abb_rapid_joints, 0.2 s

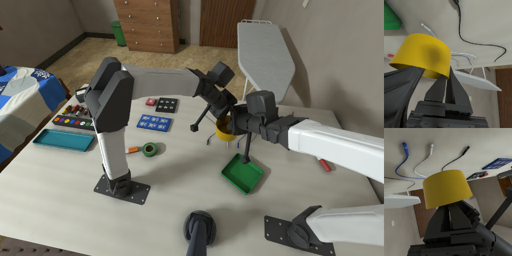R joints 42 -9 131 5 93 10, 350 -43 977, 63 50 -60, -55 83 11, 4. L joints 40 16 98 28 81 -6, 395 -8 967, 37 -51 -78, 76 64 -5, 4. Camera -65 7 1470, 60 15 -78, 24 -97 0
T_ROB_R: MoveAbsJ [41.6,-9.1,130.9,4.9,92.6,10.0], vmax, fine, tool0;
T_ROB_R: g_MoveTo 4.4;
T_ROB_L: MoveAbsJ [39.9,15.6,98.0,28.3,81.3,-5.9], vmax, fine, tool0;
T_ROB_L: g_MoveTo 4.3;

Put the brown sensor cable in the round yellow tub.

T_ROB_R: MoveAbsJ [41.7,-9.1,130.9,4.9,92.8,10.0], vmax, fine, tool0;
T_ROB_R: g_MoveTo 15.4;
T_ROB_L: g_MoveTo 0.0;
